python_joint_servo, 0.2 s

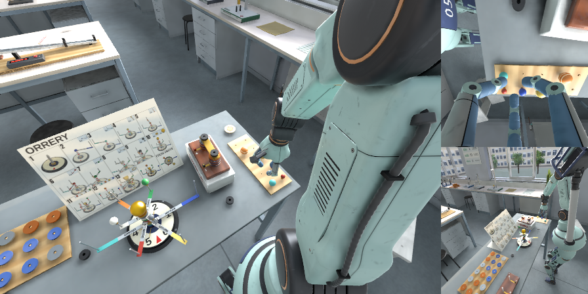R joints 35 5 138 9 31 -14, 246 -175 974, 1 1 -100, 87 -49 1, 30, tips 0 -23 147, 20 12 147, -20 11 146. Torso joints 294. Base. Camera 34 169 1540, 52 -35 -78, -55 -84 0
arm.servo_j([0.615, 0.094, 2.417, 0.161, 0.537, -0.240])
arm.gripper.move(0.030)
arm.move_thumb(0.000, -0.023, 0.147)
arm.move_index(0.020, 0.012, 0.147)
arm.move_middle(-0.020, 0.011, 0.146)
torso.move(0.294)
base.move(0.000, 0.000, 0.000)

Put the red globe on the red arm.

arm.servo_j([0.759, 0.199, 2.387, 0.174, 0.473, -0.378])
arm.move_middle(-0.020, 0.011, 0.147)
